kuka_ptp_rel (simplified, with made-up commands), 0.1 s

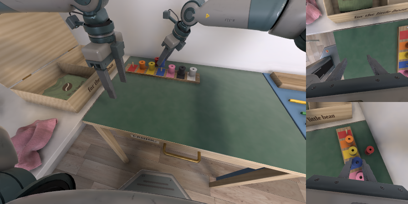R joints 110 21 -103 88 -75 58 7, 701 32 872, 24 39 -89, 85 -53 0, 36. L joints 121 43 -93 128 118 -90 -13, 428 177 913, 0 0 -100, 99 -12 0, 80. Torso joints 471. Base. Camera 132 10 1192, 64 8 -76, 12 -99 0

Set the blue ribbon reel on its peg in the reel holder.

R: PTP_REL {A1 -0.28, A2 0.06, A3 -0.17, A4 0.19, A5 -0.34, A6 -0.31, A7 0.14}
R: GRIP(32.3)
